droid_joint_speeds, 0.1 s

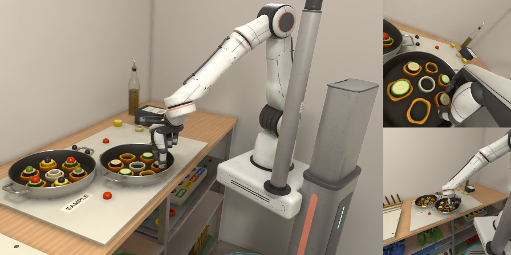R joints -71 8 127 -64 69 106, 324 352 52, 1 0 -100, 91 -42 1, 28, tips 21 32 177, 21 101 178, 9 62 96, -14 61 84, -31 57 75. Torso joints 530. Base. Camera -501 1053 599, 65 -68 -35, -70 -71 8

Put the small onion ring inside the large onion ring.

[0.06, -0.18, -0.05, 0.02, 0.16, -0.27, 0.79, 0.000, 0.000, 0.000, 0.000, 0.000, 0.000, 0.000, -0.003, -0.021, 0.000, 0.022, 0.033, 0.012, -0.028, 0.015, 0.001, 0.000, 0.000, 0.00]
